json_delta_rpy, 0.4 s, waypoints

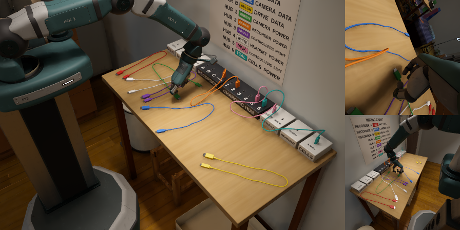R 140 523 28, -30 6 -95, 26 -96 -14, 13, tips 17 27 106, 17 67 107, 6 43 74. Base. Camera 1039 -73 897, -62 39 -68, 56 82 -5

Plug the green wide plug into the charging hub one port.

{"arm": {"position": {"x": 0.2, "y": 1.5, "z": -1.8}, "rotation": {"roll": -6.4, "pitch": -7.2, "yaw": -9.6}, "grip": 0.14, "thumb": {"thumb_x": 0.1, "thumb_y": -0.1, "thumb_z": 0.4}, "index": {"index_x": -0.5, "index_y": 0.1, "index_z": 0.3}, "middle": {"middle_x": 0.0, "middle_y": 0.6, "middle_z": 0.2}}, "base": {"forward": 0.7, "left": 0.0, "turn_left": 0.0}}
